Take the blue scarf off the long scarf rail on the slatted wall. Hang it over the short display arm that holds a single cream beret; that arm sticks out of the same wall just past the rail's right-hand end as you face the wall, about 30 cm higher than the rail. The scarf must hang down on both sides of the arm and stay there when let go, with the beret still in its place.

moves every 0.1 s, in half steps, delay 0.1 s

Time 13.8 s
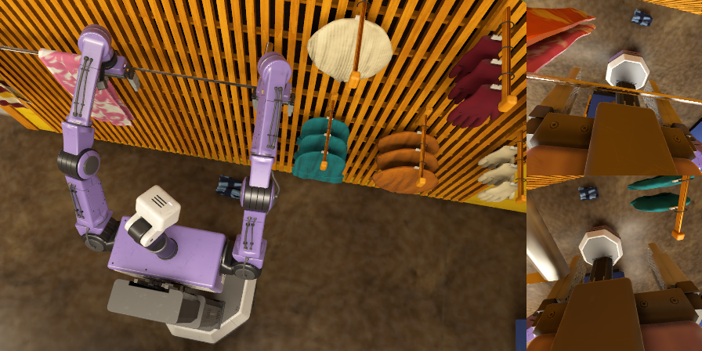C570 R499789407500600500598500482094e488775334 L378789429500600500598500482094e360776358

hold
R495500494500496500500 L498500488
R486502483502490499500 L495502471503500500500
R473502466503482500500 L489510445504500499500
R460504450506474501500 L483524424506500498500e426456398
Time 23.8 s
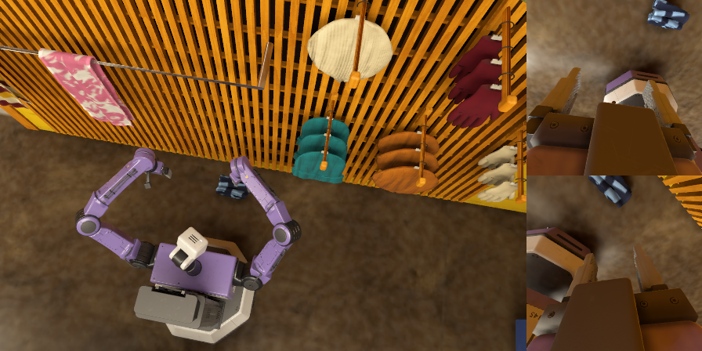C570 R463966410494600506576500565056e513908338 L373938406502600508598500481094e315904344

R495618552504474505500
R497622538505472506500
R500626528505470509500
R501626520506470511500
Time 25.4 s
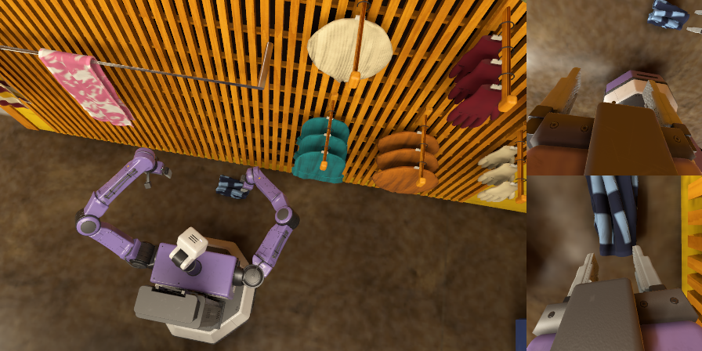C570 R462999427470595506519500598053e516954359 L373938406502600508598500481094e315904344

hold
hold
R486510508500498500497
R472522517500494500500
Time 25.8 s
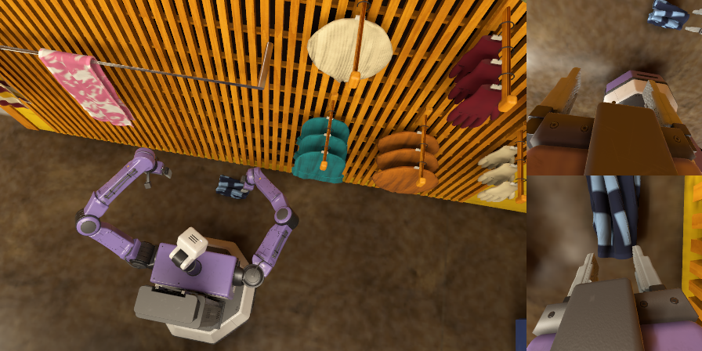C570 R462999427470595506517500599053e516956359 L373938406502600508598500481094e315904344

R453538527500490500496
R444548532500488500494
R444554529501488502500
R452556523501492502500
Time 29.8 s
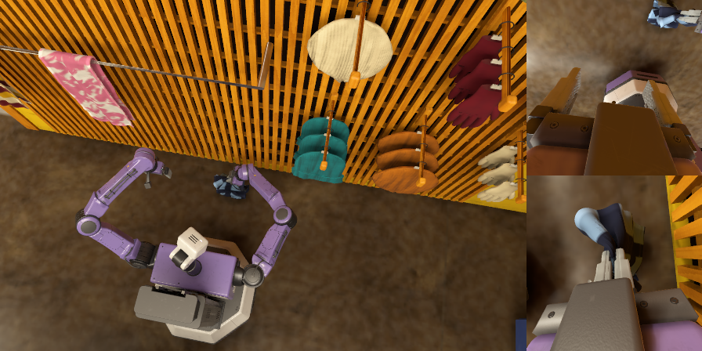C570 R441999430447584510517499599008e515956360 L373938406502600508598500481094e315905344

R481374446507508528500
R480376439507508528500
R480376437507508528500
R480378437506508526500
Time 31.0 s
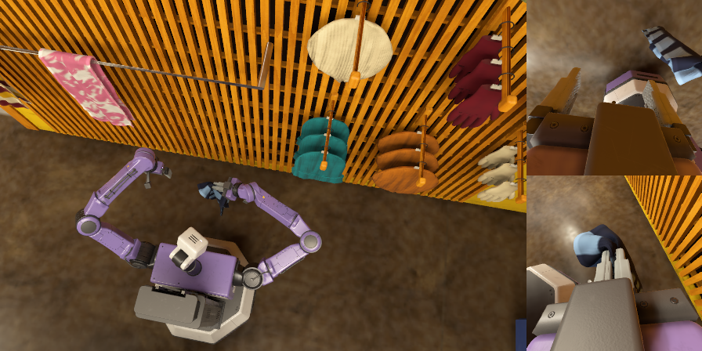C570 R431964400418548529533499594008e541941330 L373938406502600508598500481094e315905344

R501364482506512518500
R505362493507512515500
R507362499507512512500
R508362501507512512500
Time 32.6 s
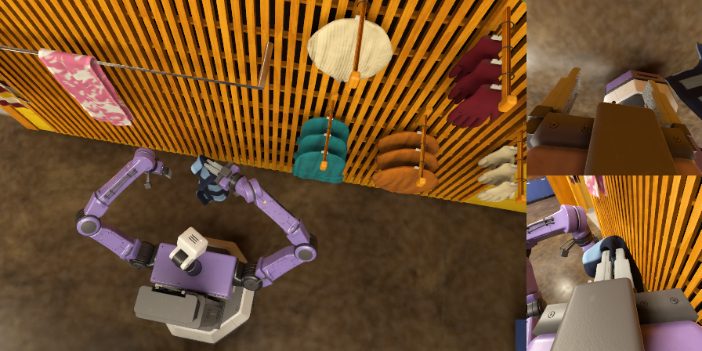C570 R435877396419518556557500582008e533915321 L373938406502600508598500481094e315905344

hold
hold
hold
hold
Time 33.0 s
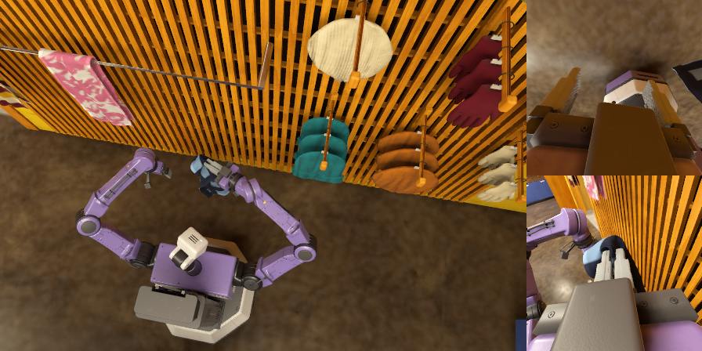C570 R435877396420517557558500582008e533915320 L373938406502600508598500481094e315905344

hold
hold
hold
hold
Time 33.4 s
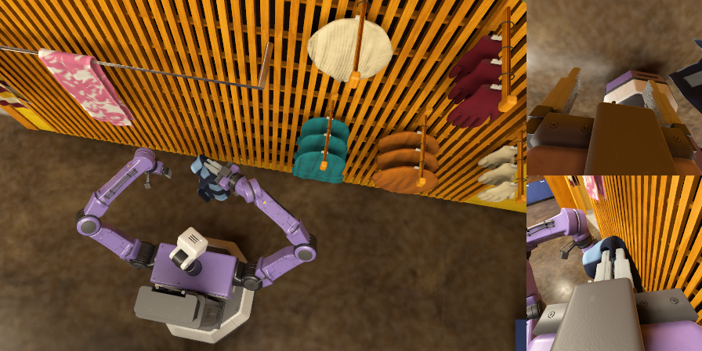C570 R435877396420517557558500582008e533915320 L373938406502600508598500481094e315905344

hold
hold
hold
hold
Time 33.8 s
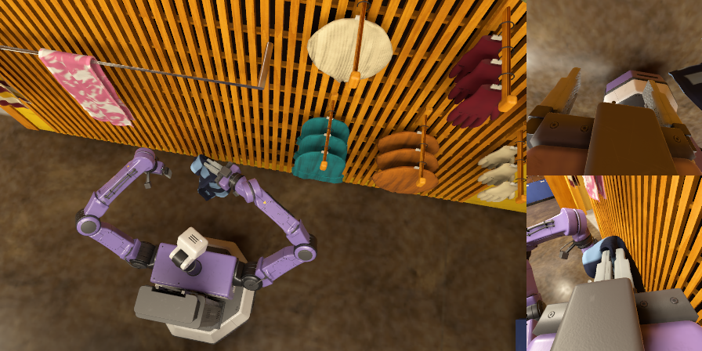C570 R435877396420517557558500582008e533915320 L373938406502600508598500481094e315905344

hold
hold
hold
hold
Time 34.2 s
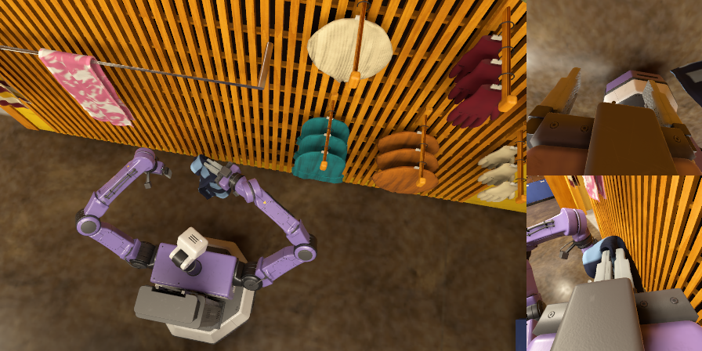C570 R435877396420517557558500582008e533915320 L373938406502600508598500481094e315905344

R500498500 L500498500
R500492500e500492500 L500494500e500492500
R500484500e500484500 L500484500e500482500
R499474498e500474500 L502474499e500472500
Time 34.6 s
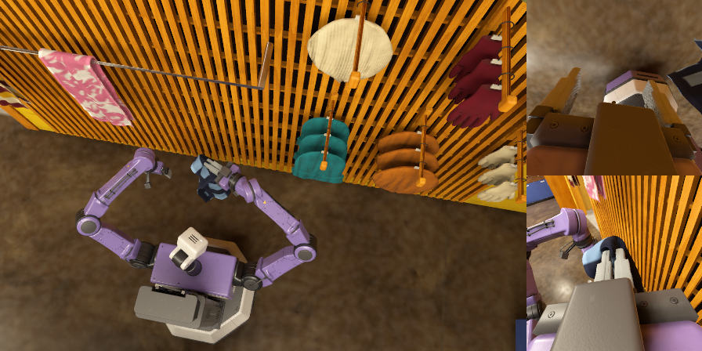C570 R435877396420517557558500582008e533915320 L373938406502600508598500481094e315904344

R500466500e502464499 L502466499e500464500
R502456499e500456500 L500456500e500456500
R502446499e498450501 L500448500e502450499
R500438500e496446501 L500438500e504446499
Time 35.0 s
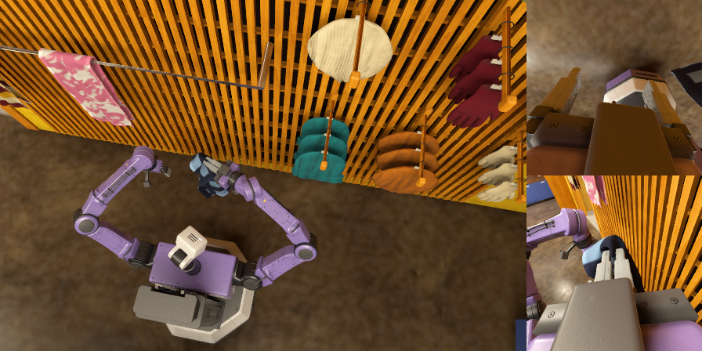C570 R435871396420517557558500582008e533909320 L373932406502600508598500481094e316898344

R500440500e496446501 L500440500e504446499
R500446500e497446500 L500444500e502448499
R500452500e500450500 L500452500e500450500
R500452500e500450500 L500452500e500450500
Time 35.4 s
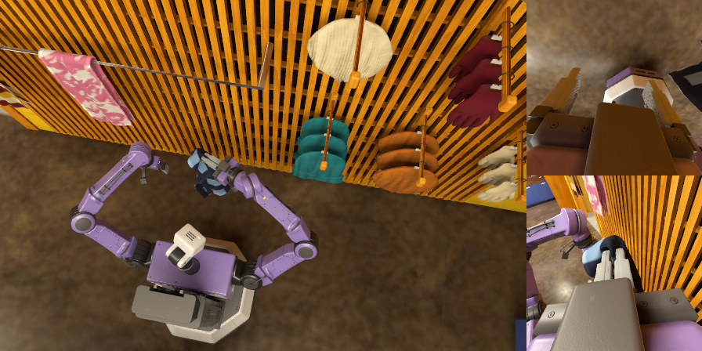C570 R435860396420517557558500582008e532900321 L373921406502600508598500481094e316889343

R500450500e500450500 L500450500e500450500
R499448498e500448500 L500448500e500450500
R500450500e500448500 L502450499e500450500
R500448500e500448500 L500448500e500450500
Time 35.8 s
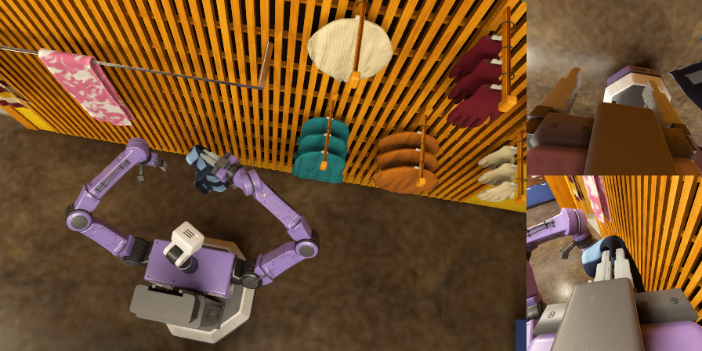C570 R435850396420517557558500582008e532888321 L373911406502600508598500481094e316878343

R500450500e500450500 L500450500e500450500
R500450500e500450500 L500450500e500450500
R500448500e500448500 L500450500e500450500
R500450500e500448500 L500450500e499450498
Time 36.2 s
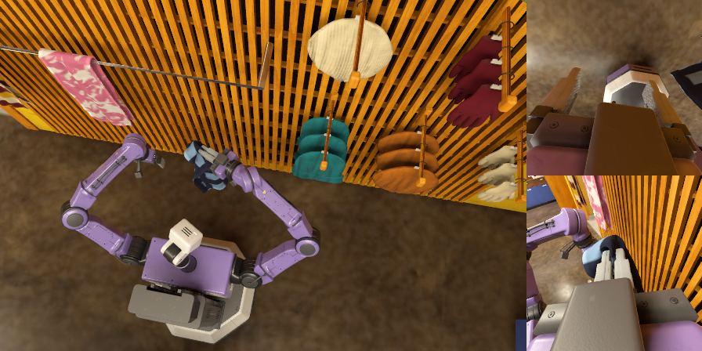C570 R435842396420517557558500582008e532880321 L373902406502600508598500481094e316869343

R500450500e500448500 L499450498e497450500
R500450500e500448500 L499450498e499450498
R500450500e500450500 L500450500e500450500
R502448499e500450500 L500448500e502450499
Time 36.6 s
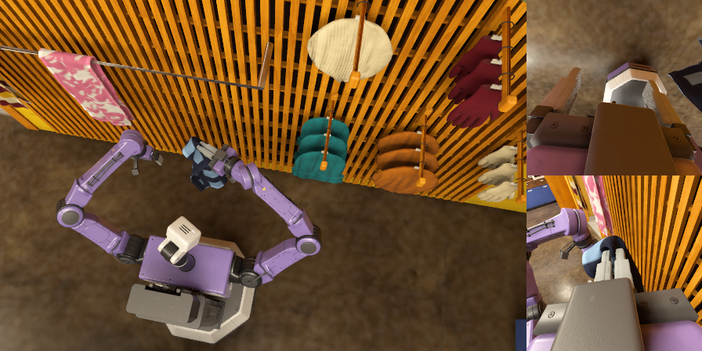C570 R435834396420517557558500582008e532873321 L373895406502600508598500481094e316862343

R502450499e500450500 L500450500e500450500
R500448500e500448500 L500450500e500450500
R500448500e500448500 L500450500e500450500
R500450500e500448500 L500450500e500450500
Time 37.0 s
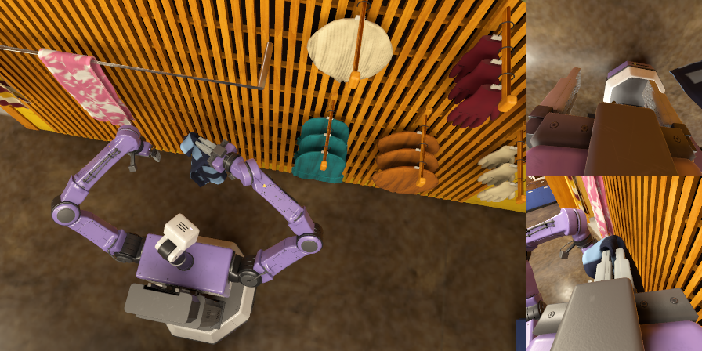C570 R435825396420517557558500582008e532864321 L373886406502600508598500481094e316853343

R500448500e500448500 L500448500e500450500
R500450500e500448500 L502450499e500450500
R500450500e500450500 L502450499e498450501
R500450500e502450499 L500452500e500450500
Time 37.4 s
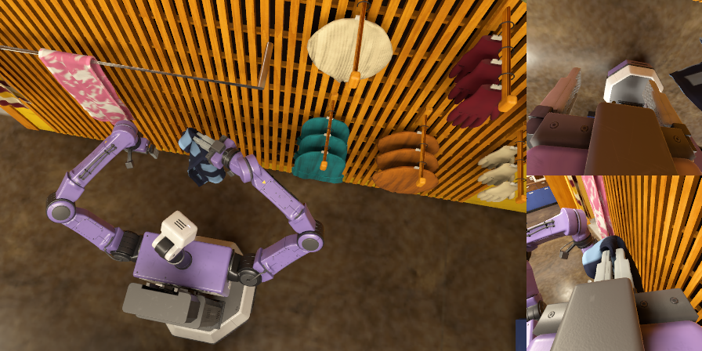C570 R435816396420517557558500582008e532855321 L373877406502600508598500481094e316844343

R500448500e500448500 L500450500e500450500
R500448500e499448498 L500450500e500450500
R500454500e502450499 L500452500e498452501
R502460499e506454498 L500460500e496454501
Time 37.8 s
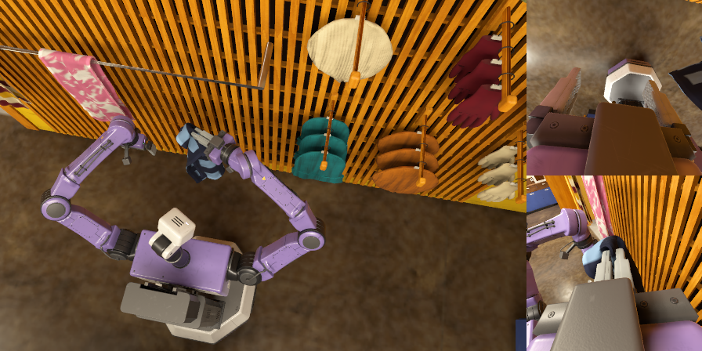C570 R435807396420517557558500582008e532846321 L373868406502600508598500481094e316835343

R502470499e506462498 L500470500e494462502
R500480500e503476498 L500480500e496476501
hold
hold
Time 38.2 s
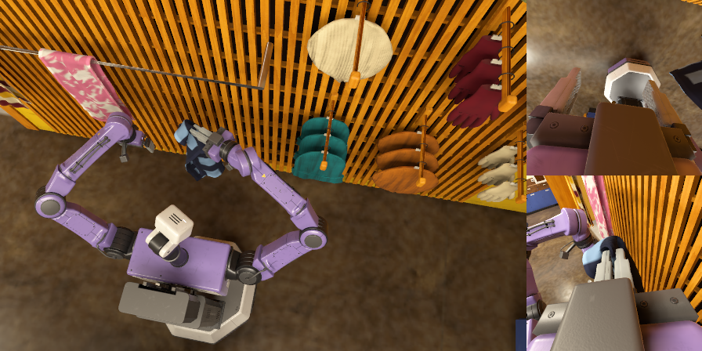C570 R435801396420517557558500582008e533839320 L373862406502600508598500482094e315828344

R500496500
hold
hold
hold
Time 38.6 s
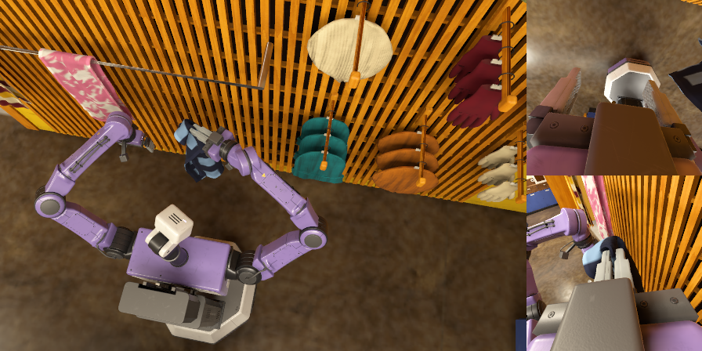C570 R435801396420517557558500582008e533839320 L373862406502600508598500481094e315828344

hold
L500498500
R500494500 L499494498
R500486500e500486500 L499486498e500486500
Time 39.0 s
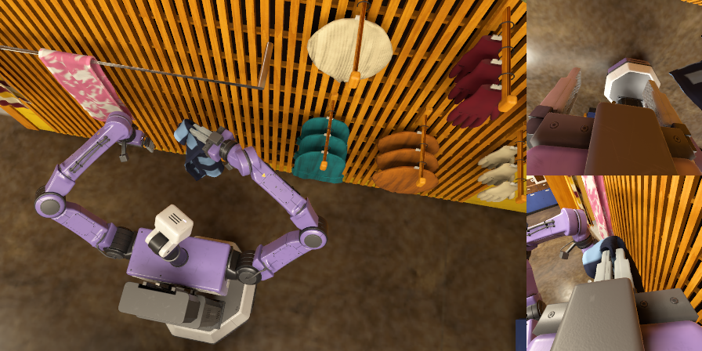C570 R435800396420517557558500582008e533839320 L373862406502600508598500481094e315828344

R500476500e500476500 L500476500e500476500
R502466499e502464499 L500466500e498464501
R502460499e502458499 L500458500e500458500
R500450500e500450500 L500450500e502452499
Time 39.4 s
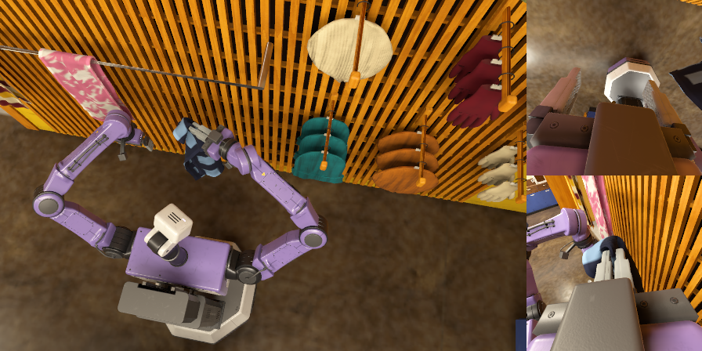C570 R435797396420517557558500582008e533835320 L373858406502600508598500482094e316825344

R500440500e496446501 L500442500e503446498
R500438500e494444502 L500440500e503446498
R500440500e496446501 L500440500e503446498
R499448498e498448501 L502446499e502448499
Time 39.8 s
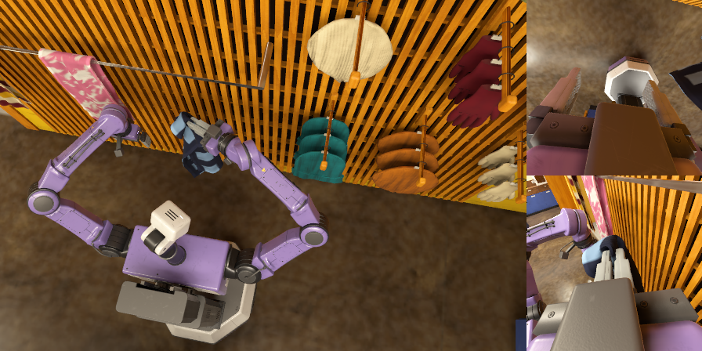C570 R435786396420517557558500582008e532824321 L373847406502600508598500481094e316813343

R499448498e500448500 L502448499e500450500
R500450500e500448500 L500450500e500450500
R500450500e500450500 L500452500e498450501
R500450500e500450500 L500450500e500450500
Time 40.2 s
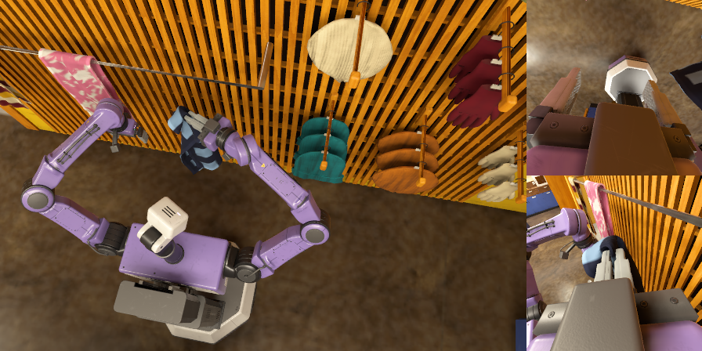C570 R435777396420517557558500582008e532815321 L373838406502600508598500481094e316804343

R500450500e500450500 L500450500e500450500
R502448499e499448498 L499448498e500450500
R500450500e500450500 L499450498e500450500
R500450500e500450500 L500450500e500450500
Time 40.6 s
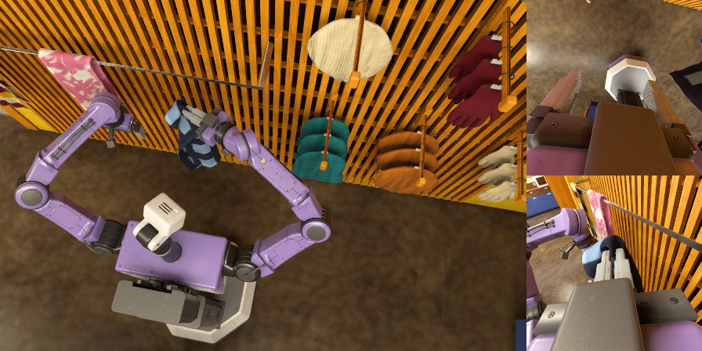C570 R435769396420517557558500582008e532808321 L373830406502600508598500481094e316798343

R500452500e500450500 L500452500e500450500
R500448500e500448500 L500450500e500450500
R500450500e500448500 L500450500e500450500
R500446500e500448500 L500446500e500448500
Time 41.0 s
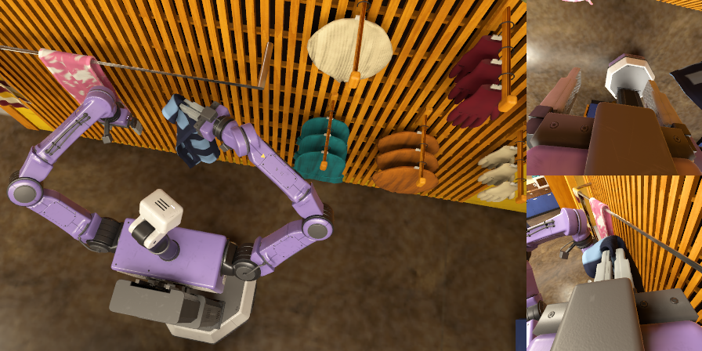C570 R435759396420517557558500582008e532797321 L373820406502600508598500481094e316786343

R500448500e500448500 L500446500e500448500
R502448499e500448500 L502448499e500448500
R502450499e500448500 L502450499e500450500
R502448499e500448500 L500450500e500450500
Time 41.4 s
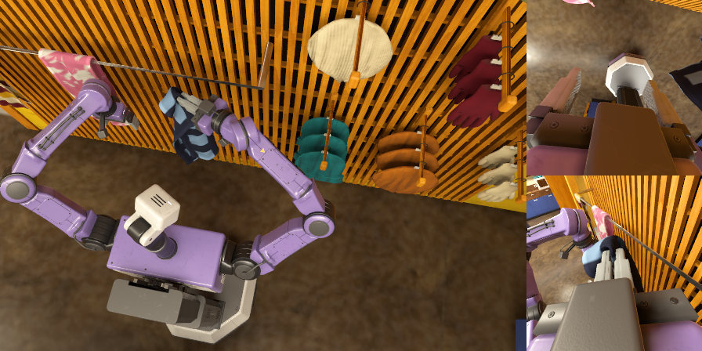C570 R435751396420517557558500582008e532790321 L373812406502600508598500481094e316779343

R500448500e500448500 L500450500e500450500
R500450500e500448500 L500450500e500450500
R500450500e500448500 L500450500e500450500
R500450500e500448500 L500450500e500450500
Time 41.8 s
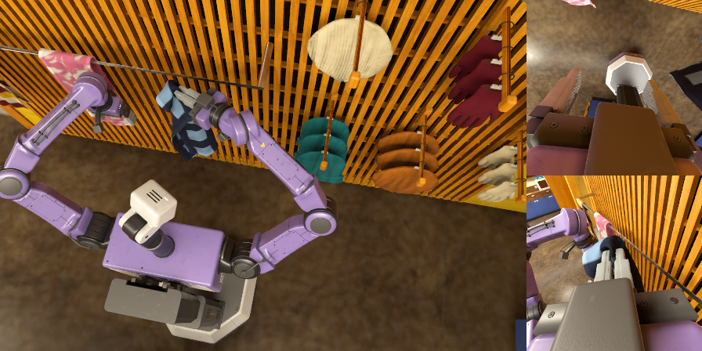C570 R435741396420517557558500582008e532779321 L373802406502600508598500481094e316768343

R500448500e500448500 L499448498e500450500
R499450498e500448500 L499450498e499450498
R499450498e500448500 L499450498e500450500
R500452500e502450499 L500452500e498450501
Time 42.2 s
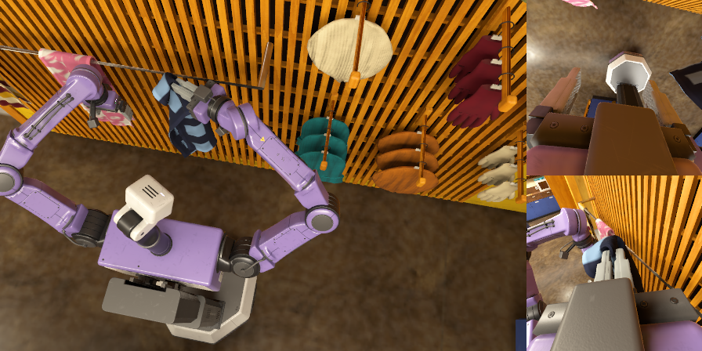C570 R435733396420517557558500582008e532772321 L373794406502600508598500481094e316762343

R500458500e503452498 L500458500e497452502
R500468500e504460499 L500468500e495460504
R500478500e503474498 L500478500e497474502
L500488500
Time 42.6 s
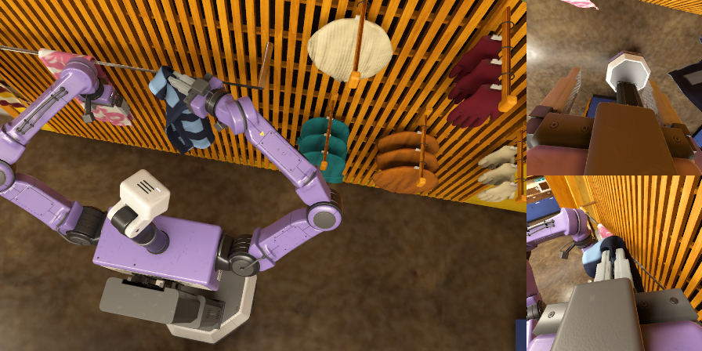C570 R435726396420517557558500582008e533764320 L373786406502600508598500482094e316753343

hold
hold
R502496499
hold
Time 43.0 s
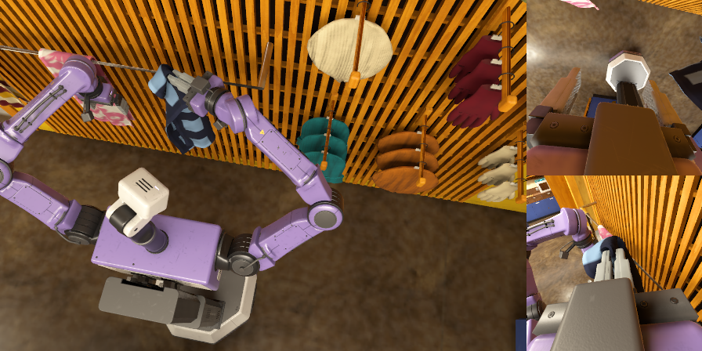C570 R435724396420517557558500582008e533762320 L373785406502600508598500482094e315752344

hold
R500498500
hold
hold
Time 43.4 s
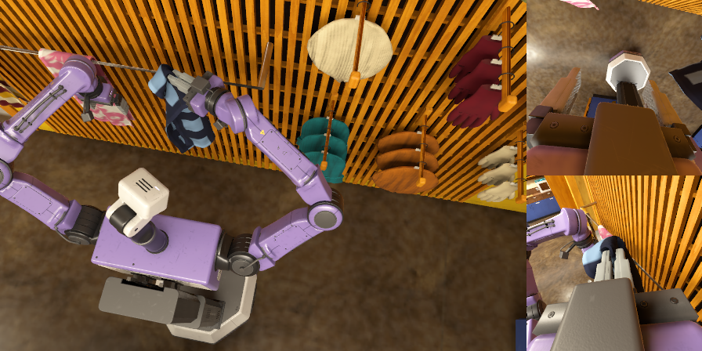C570 R435724396420517557558500582008e533762320 L373785406502600508598500481094e315752344

hold
hold
hold
hold
hold
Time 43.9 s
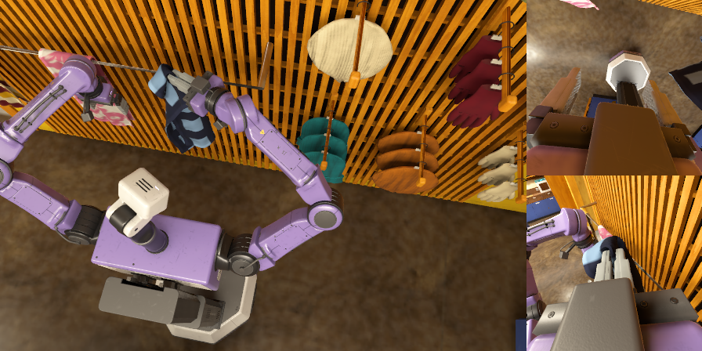C570 R435724396420517557558500582008e533762320 L373785406502600508598500481094e315752344

hold
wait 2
R514484499501506502500
R530466496501512502500
R552442495504520505500
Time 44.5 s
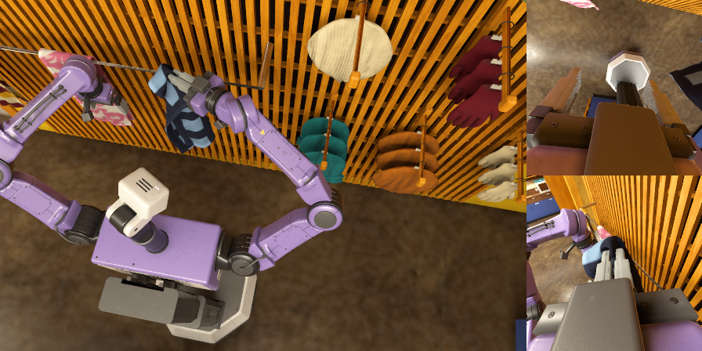C570 R436723396420517558559500581008e533762320 L373785406502600508598500481094e315752344

R566426493505526503500
R578414492507532505500e492464438
R588406492507536505500e481454421
R591400489508538507500e473450414
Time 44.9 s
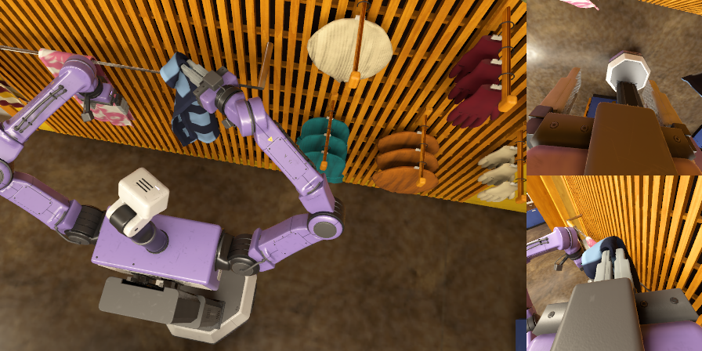C570 R450708395432512572573499568008e532756310 L373785406502600508598500481094e315752344

R595398488508538507500e468458431
R601400492507538505500e472468458
R608410498507536505500e481480482
R619432508507534505500e495494494
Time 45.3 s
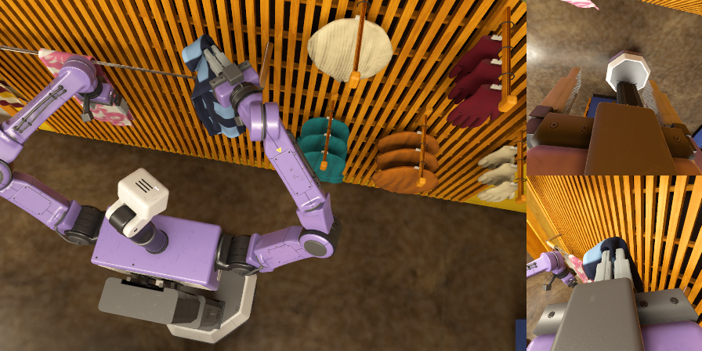C570 R465693393447508585585499553008e528751301 L373785406502600508598500481094e315752344

R625454513507534505500e508506497
R633470517507532505500e518516506
R635476518505530503500e521522517
R637480522505528503500e520524528
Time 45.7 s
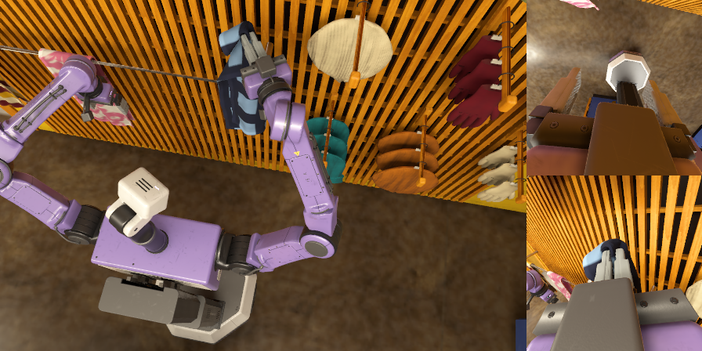C570 R490684395466502594594500534008e529752302 L373785406502600508598500481094e315752344

R635486528504530502500e516522533
R636492533503530500500e513520536
R634496534502530499500e507516535
R634498527502528499500e506512526
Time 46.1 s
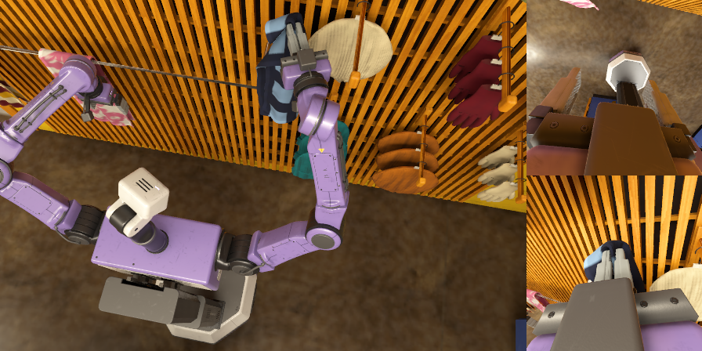C570 R511682400481501598598500519008e531755306 L373785406502600508598500481094e315752344

R634498514501524502500
R634498498501518502500
R633500484500514500500
R632502480500512500500
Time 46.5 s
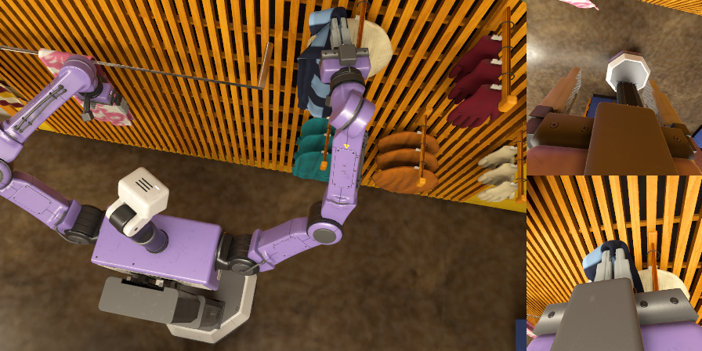C570 R535682402494500600600500506007e532757310 L373785406502600508598500481094e315752344

R629506477497512500500
R623526479492510499500
R615548481484506500500
R598574481474504500500
